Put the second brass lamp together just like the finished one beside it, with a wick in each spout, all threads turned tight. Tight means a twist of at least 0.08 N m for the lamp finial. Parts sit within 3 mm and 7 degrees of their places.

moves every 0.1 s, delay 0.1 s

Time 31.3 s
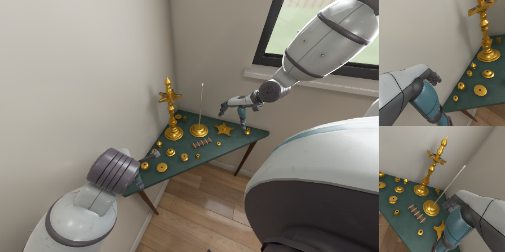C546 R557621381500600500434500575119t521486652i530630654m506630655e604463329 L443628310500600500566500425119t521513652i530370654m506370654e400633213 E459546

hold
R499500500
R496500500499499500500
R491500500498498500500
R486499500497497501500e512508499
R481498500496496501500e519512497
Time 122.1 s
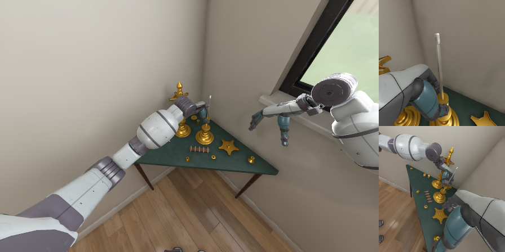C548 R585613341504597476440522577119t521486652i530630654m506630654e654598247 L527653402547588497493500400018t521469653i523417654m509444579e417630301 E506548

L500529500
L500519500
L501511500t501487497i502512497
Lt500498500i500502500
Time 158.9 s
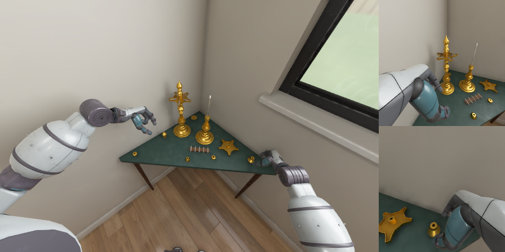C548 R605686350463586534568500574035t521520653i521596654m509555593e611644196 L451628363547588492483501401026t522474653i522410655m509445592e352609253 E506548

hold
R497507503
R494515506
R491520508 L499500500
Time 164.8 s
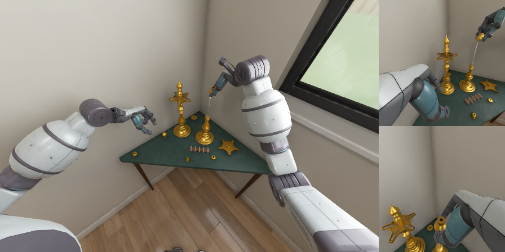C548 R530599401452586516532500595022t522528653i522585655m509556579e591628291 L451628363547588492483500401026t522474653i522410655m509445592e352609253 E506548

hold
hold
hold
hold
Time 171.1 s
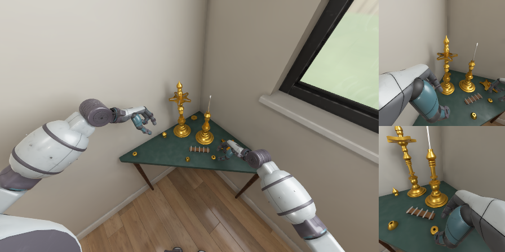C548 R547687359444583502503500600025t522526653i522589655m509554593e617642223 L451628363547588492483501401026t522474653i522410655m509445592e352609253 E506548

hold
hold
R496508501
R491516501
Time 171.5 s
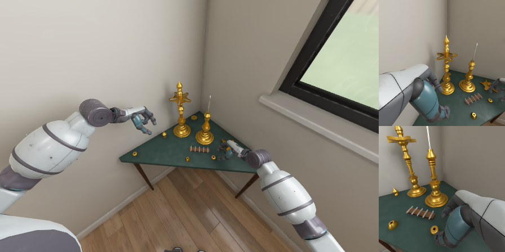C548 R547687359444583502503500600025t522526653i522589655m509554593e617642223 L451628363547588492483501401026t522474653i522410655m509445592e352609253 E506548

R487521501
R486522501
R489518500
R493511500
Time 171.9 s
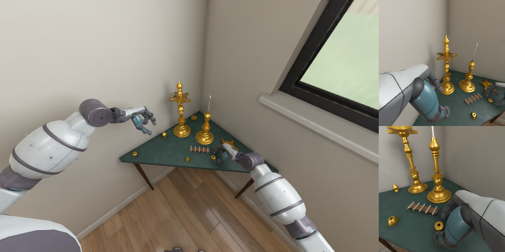C548 R542696359443582502503500600025t522526653i522589655m509554593e612645224 L451628363547588492483501401026t522474653i522410655m509445592e352609253 E506548

R496506500t499500500
Rt499502500i500498500
Rt498505500i500495500
Rt498504500
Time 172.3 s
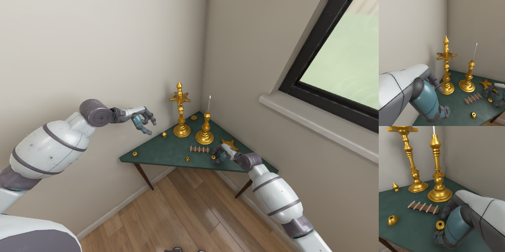C548 R541697360443582502503500600025t523527653i523589655m509554593e610646225 L451628363547588492483501401026t522474653i522410655m509445592e351609253 E506548

Ri500495500
Rt498505500i500495500
Ri500494500
Rt498505500i501494500
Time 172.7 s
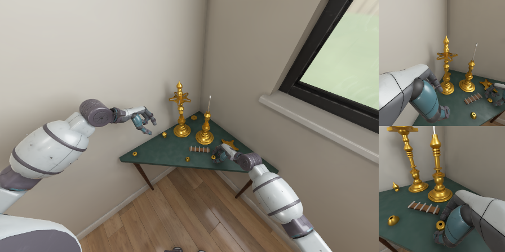C548 R541697360443582502503500600021t523528653i523583655m509554593e611646225 L451628363547588492483501401026t522474653i522410655m509445592e352609253 E506548

Rt498506500i501494500
Ri501494500
Rt498507500i501494500
Rt497508499i500494500
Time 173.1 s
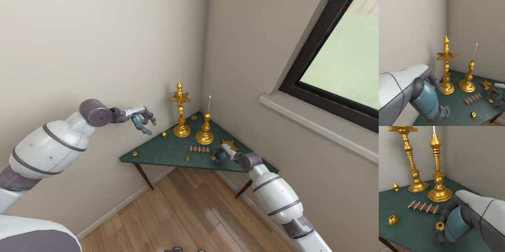C548 R541697359443582501503501600015t524530654i524577655m509554593e611646225 L451628363547588492483501401026t522474653i522410655m509445592e352609253 E506548

Rt498508498i501495498
Rt498517495i502486495m500500497
Rt500527492i504478491m500499496
Rt500530491i504476490
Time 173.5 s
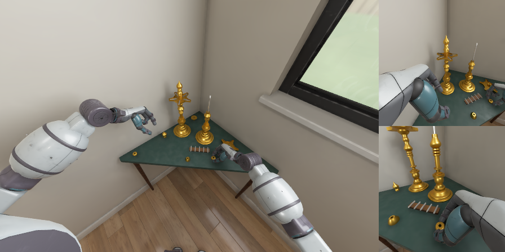C548 R541697359443582501503501600013t524531654i524574655m509554591e611646225 L451628363547588492483501401026t522474653i522410655m509445592e352609253 E506548

Rm500500496
Rm500500496
Rm500500496
Rm500500496
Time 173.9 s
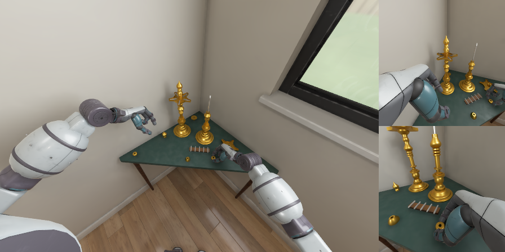C548 R541697359443582501503501600012t524532653i524573654m509554586e611646225 L451628363547588492483501401026t522474653i522410655m509445592e352609253 E506548

R499504500
R499499500m500500496
R499492501
R499477504501499500500i504476491m500501497
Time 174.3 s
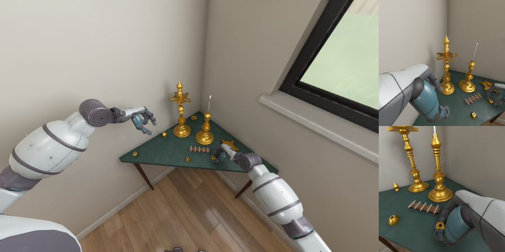C548 R541696359444583501503501600011t523532653i524574654m509554582e610646224 L451628363547588492483501401026t522474653i522410655m509445592e351609253 E506548

R499464507500498500500t502521495i503482494m500501497
R499454510500497500500t503517496i503485495
R498449512500496500500t503514497i502487496m500501498
R498446514500496500500t503517496i502484495
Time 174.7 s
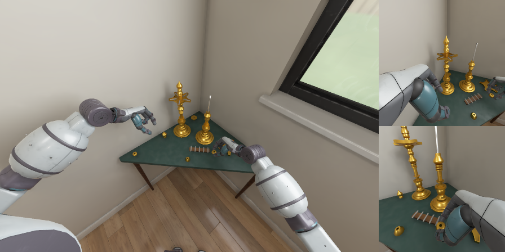C548 R540680363444583501500500600012t521533653i524575655m509555579e613644228 L451628363547588492483501401026t522474653i522410655m509445592e351609253 E506548

R497446514499496500500t503519495i503482494m500501500
R497446514499496500500t503522494i503479492
R497446515500496500500t504524493i504477491
R496447516500497500500t504527492i504474490
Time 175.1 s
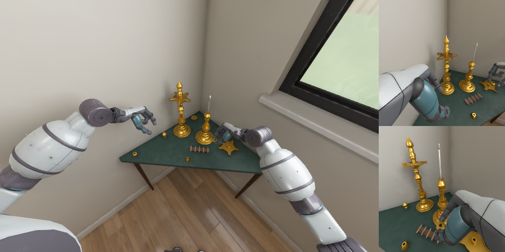C548 R539656368444583497495500600012t522533653i524575655m509556578e618639240 L451628363547588492483501401026t522474653i522410655m509445592e351609253 E506548

R496447517500498500500t504524493i504477491
R495447517500498501500t503521494i503481493
R495448519t503519495i503483494
R494449521t503513497i502488496
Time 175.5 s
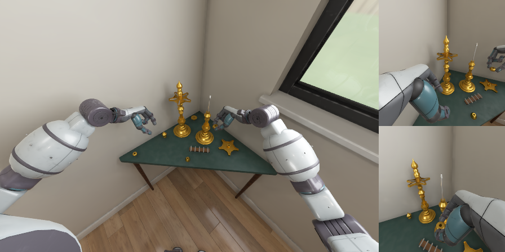C548 R537633376444583496492500600012t522533653i524575655m509556578e619634255 L451628363547588492483501401026t522474653i522410655m509445592e352609253 E506548

R494449523
R493451526
R492455528500501500500
R492463526500502500500
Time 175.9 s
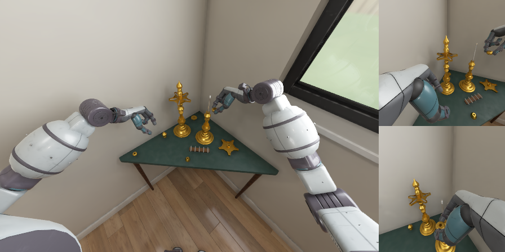C548 R534611386444582495492500600013t524533653i524575655m509556578e616626273 L451628363547588492483501401026t522474653i522410655m509445592e351609253 E506548

R492472524
R493479524500502500500
R493483525
R494493521t501514497i502486496
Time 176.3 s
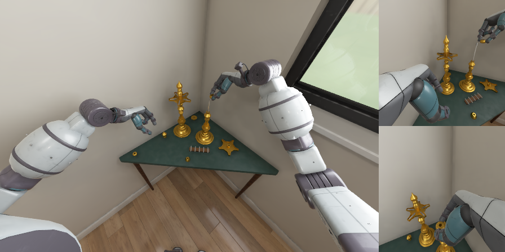C548 R531600397444582496494500600013t524533653i524575655m509556578e611619287 L451628363547588492483501401026t522474653i522410655m509445592e352609253 E506548

R495503514501501500500t501513497i502488496
R498505507t501515496i502485495
Rt501514497i502486496
Rt501513497i502488496
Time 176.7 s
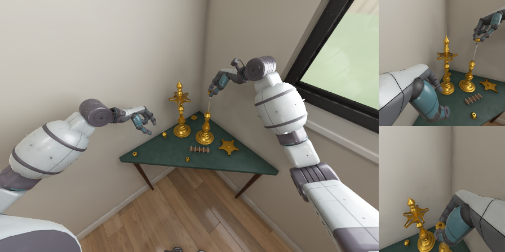C548 R529600403444583497495500600013t524533653i524575655m509556578e608617292 L451628363547588492483500401026t522474653i522410655m509445592e352609253 E506548

hold
hold
hold
R500501501
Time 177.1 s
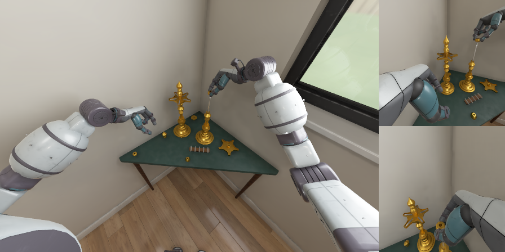C548 R529600403444583498495500600013t524533653i524575655m509556578e608617292 L451628363547588492483501401026t522474653i522410655m509445592e352609253 E506548

R501502502
R501503502
R501505502
R500506501
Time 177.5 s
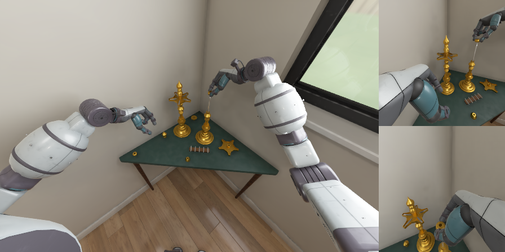C548 R529601403444582498495500600013t524533653i524575655m509556578e608617292 L451628363547588492483501401026t522474653i522410655m509445592e351609253 E506548

R500506500
R500505499
R500506500
R500504500
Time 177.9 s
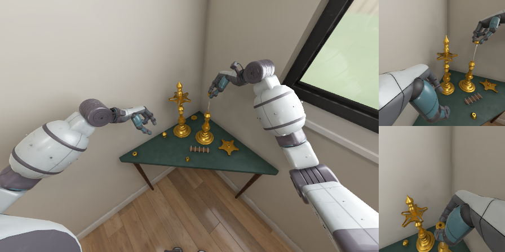C548 R529603403444583498495500600013t524533653i524575655m509556578e608618291 L451628363547588492483501401026t522474653i522410655m509445592e351609253 E506548

R500502500
hold
hold
R500507500
R500516500
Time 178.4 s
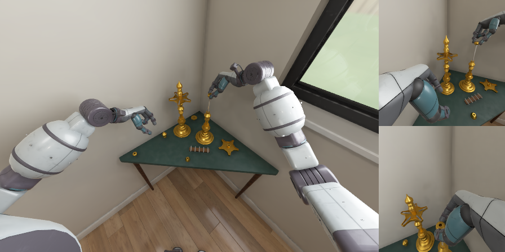C548 R529604403444582498495500600013t524533653i524575655m509556578e607619291 L451628363547588492483501401026t522474653i522410655m509445592e351609253 E506548

R500528500
R500538500t501514497i502486496
R500540500t502513498i502488497
R500538500
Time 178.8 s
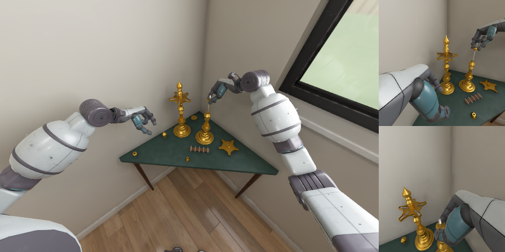C548 R529615403444582497495500600013t524533653i524575655m509556578e607623286 L451629363547588492483500401026t522474653i522410655m509445592e351609253 E506548

R500534499t502513497
R500526500
R500517500500501500500
R500510500t501509498i501490497
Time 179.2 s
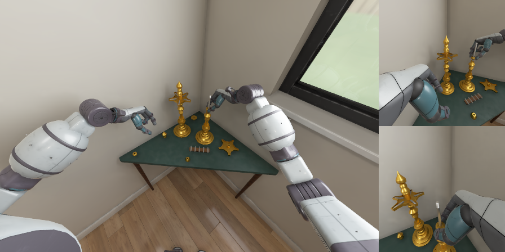C548 R529630403443582497495500600013t524533654i524576655m509556578e606628281 L451628363547588492483501401026t522474653i522410655m509445592e351609253 E506548

R500505500t500503499i500497499
Rt500499500i500501500
hold
R500501500i500501500
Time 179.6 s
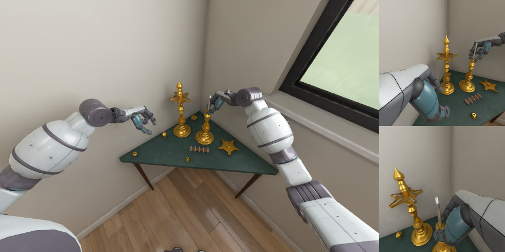C548 R529632403443582498496500600014t524532654i524576655m509556578e605629280 L451628363547588492483501401026t522474653i522410655m509445592e351609253 E506548

Rt500499500i500501500
Rt500497500i500503500
Rt499494500i499509500m500498503
Rt498492499i498512499m500500505
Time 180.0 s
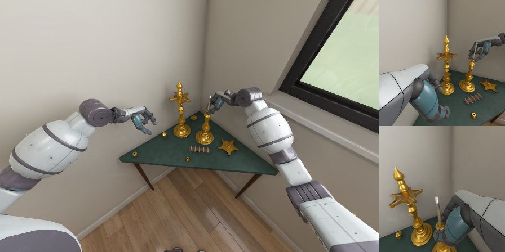C548 R529632403443582498496500600017t524530654i524578655m509556578e605629280 L451628363547588492483501401026t522474653i522410655m509445592e352609253 E506548

Rt498495499m500501508
Rt498499500i499504500m500500507
Rt499502500i500501500m500500507
Rt499503500m499499506
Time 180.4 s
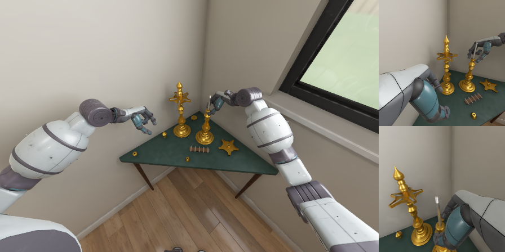C548 R529632403443582498496500600029t522524653i522590655m509556586e605629280 L451628363547588492483501401026t522474653i522410655m509445592e352609253 E506548

Rm499499505
Rm500500502
Rm500500501
hold
R500499500
R504493498
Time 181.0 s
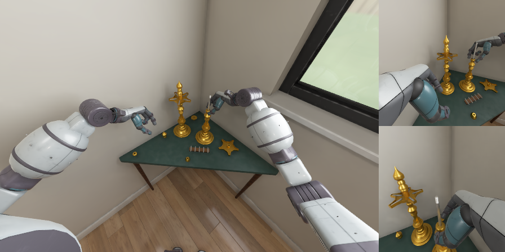C548 R529632403443582498496500600026t521526653i522590655m508555592e605629280 L451628363547588492483501401026t522474653i522410655m509445592e352609253 E506548

R509486497500502500500
R514483504500506500500
R516485512500510501500t500498500i500502500
R511489519499511501500t500494500i499506500
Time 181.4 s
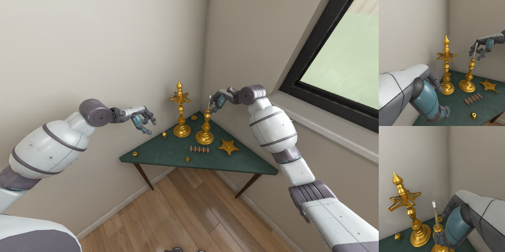C548 R533628404443583500500500600026t521526653i522590655m508555592e607628280 L451628363547588492483501401026t522474653i522410655m509445592e351609253 E506548

R503494523500511501500t500491500i499509500
R495498526500510501500
R490503527500508501500
R486508528501506501500
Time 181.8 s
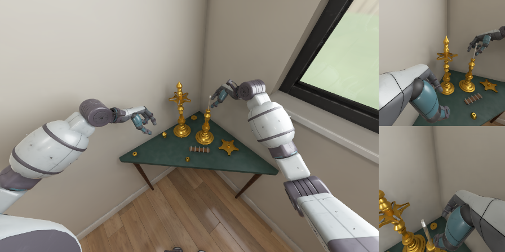C548 R535624413442581509516501599037t521519653i521598655m508555593e603627285 L451628363547588492483500401026t522474653i522410655m509445592e351609253 E506548

R483513529501505501500
R479522531
R476530533501500501500
R476537531501498501500
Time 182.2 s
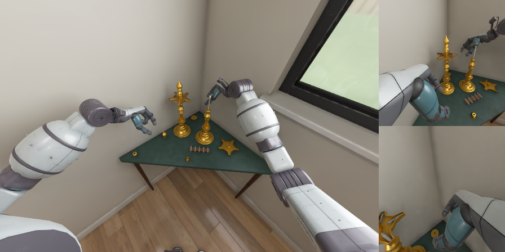C548 R528630426442580512522501598039t521517653i521599655m508555593e592627292 L451628363547588492483501401026t522474653i522410655m509445592e351609253 E506548

R478540526501497501500
R482538521501497501500
R485537518501497501500
R488537516501497500500
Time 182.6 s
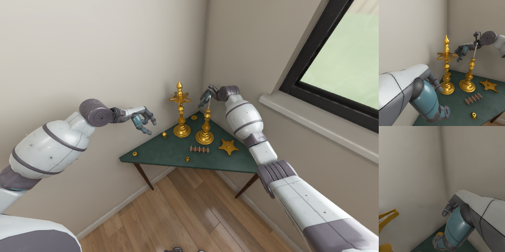C548 R519646437439579510517501598039t521517653i521599655m508555593e582625298 L451628363547588492483500401026t522474653i522410655m509445592e352609253 E506548

R489536514501497500500
R490533512501497500500
R492533510501498500500
R494530509501498501500
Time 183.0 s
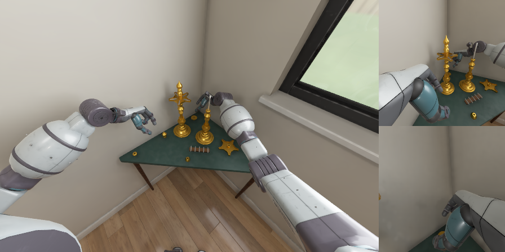C548 R514661444439579507512501599039t521517653i521599655m508555593e574623303 L451628363547588492483500401026t522474653i522410655m509445592e352609253 E506548

R495529508
R495528508500499500500
R496528506500499500500
R496524505
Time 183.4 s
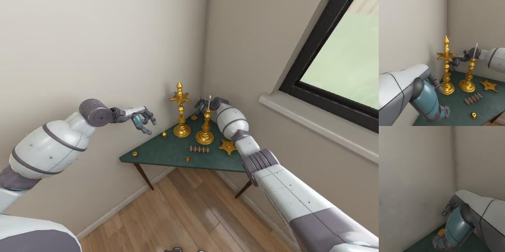C548 R511674447437578505509501600039t521517653i521599655m508555593e567620307 L451628363547588492483501401026t522474653i522410655m509445592e351609253 E506548

R498521503
R498511502
R500503501
hold
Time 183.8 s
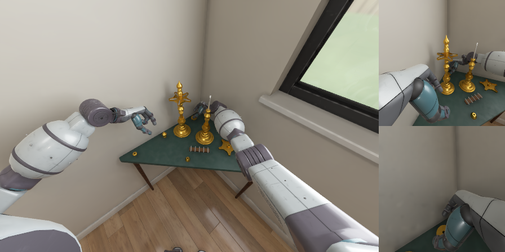C548 R510682449437578505509501600039t521517653i521599655m508555593e562617310 L451628363547588492483500401026t522474653i522410655m509445592e352609253 E506548

R501501500500499500500
hold
R500500500
hold
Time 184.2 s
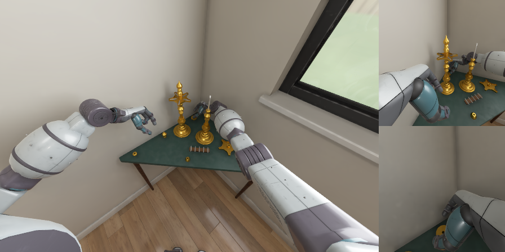C548 R511682449437578505508500600039t521517653i521599655m508555593e561616311 L451628363547588492483501401026t522474653i522410655m509445592e351609253 E506548

hold
R501507501
R501516502
R500523502
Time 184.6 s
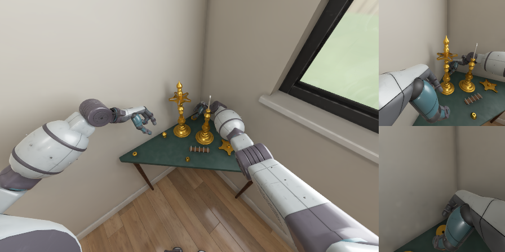C548 R511683449437578505508500600039t521517653i521599655m508555593e561616311 L451628363547588492483501401026t522474653i522410655m509445592e351609253 E506548

R499525502
R499520501
R498513500
R500506500501501499500
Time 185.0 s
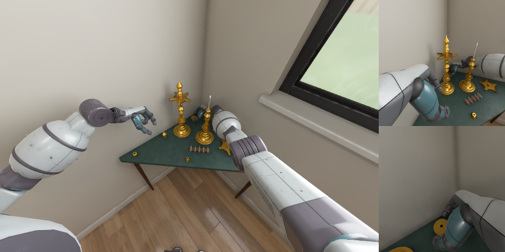C548 R511693449437577505508501600039t521517653i521599655m508555593e554609316 L451628363547588492483500401026t522474653i522410655m509445592e352609253 E506548

hold
hold
Rt500503500i500498500
Rt500506500i500495500
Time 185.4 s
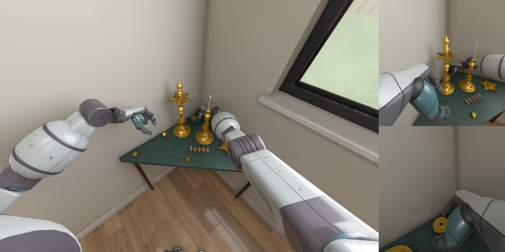C548 R510694450437578506509500600039t521517653i521599655m508555593e553609317 L451628363547588492483501401026t522474653i522410655m509445592e351609253 E506548

hold
Rt500504500i500495500
R500500500t500503500i501495500
Rt500503500i501495500
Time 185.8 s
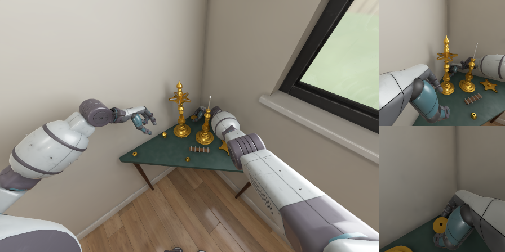C548 R511694450437578506509500600032t521523653i521594655m508555593e553609317 L451628363547588492483501401026t522474653i522410655m509445592e352609253 E506548

Rt500498500i501495500
Rt500499500i500499500
Rt500507499i500493499m500500499
Rt501516498i501485497m500499496
Rt502522496i503479495
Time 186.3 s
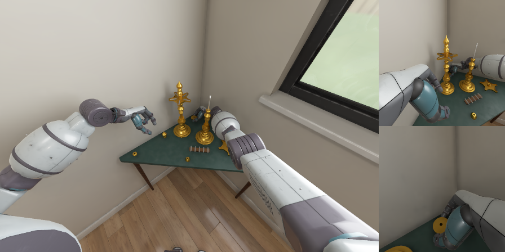C548 R511694450437578506509500600029t521523653i522590655m508555592e553608317 L451628363547588492483501401026t522474653i522410655m509445592e352609253 E506548

Rm500500496
Rt502522496i503479495m500500496
Rm500500496
Rm500500496
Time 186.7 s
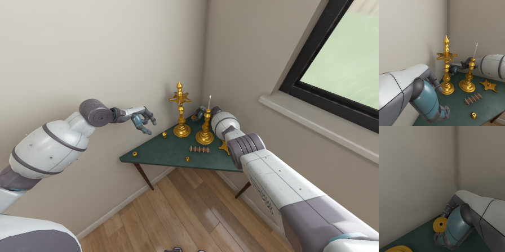C548 R511694450437578506509500600026t521525653i522589654m508554587e553608317 L451628363547588492483501401026t522474653i522410655m509445592e351609253 E506548

R501499500m500500496
R503495499
R504490496m500500496e520518486
R505484492e530523481
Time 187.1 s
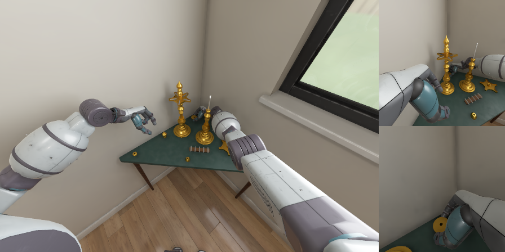C548 R511693450437578506509500600026t521525653i522589654m508554582e554610315 L451628363547588492483501401026t522474653i522410655m509445592e352609253 E506548

R507476490e532523479
R507474489m500502498e528519481
R505472491e524513485
R504471492
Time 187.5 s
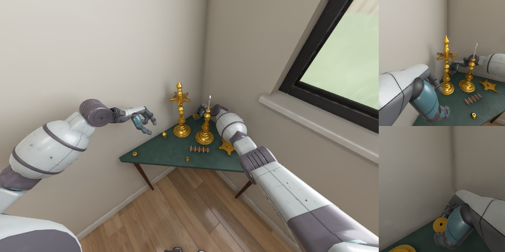C548 R514685446438578506509500600026t521525653i522589654m508555579e567620307 L451628363547588492483501401026t522474653i522410655m509445592e351609253 E506548

R503470493
R502467494
R502463494
R500459493
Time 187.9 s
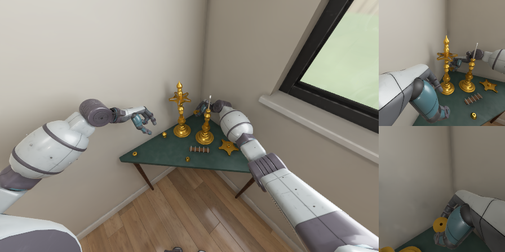C548 R515672443438578506509499600027t521525653i522589654m508556578e575623303 L451628363547588492483501401026t522474653i522410655m509445592e352609253 E506548

R499456493
R497455493
R497454493499500500500
R496452491e513493502
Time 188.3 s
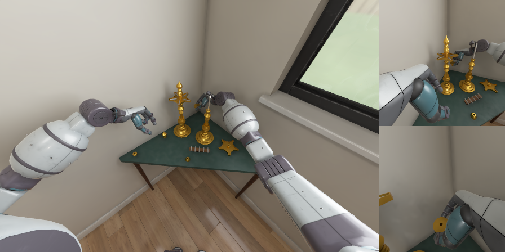C548 R514653440438578506509499600027t521525653i522589654m508556578e581622301 L451628363547588492483501401026t522474653i522410655m509445592e351609253 E506548

R496449489500500501500e513492503
R497448487e513492502
R498447484
R500450480
